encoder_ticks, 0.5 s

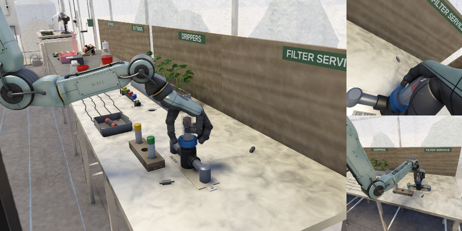R joints -20 7 96 1 -65 -2, 585 211 102, 0 0 -100, 93 38 0, 63, tips 19 15 149, 31 97 150, 8 97 150, -13 49 79. Torso joints 832. Base. Camera 811 -627 500, -29 89 -35, 96 29 -5
1818,2123,3137,2062,1303,2022,63,19,15,149,31,97,150,8,97,150,-13,49,79,832,0,0,2048

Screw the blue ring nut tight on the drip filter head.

1912,2188,3051,2348,1205,1519,63,19,14,149,31,97,150,8,97,150,-14,49,79,832,0,0,2048
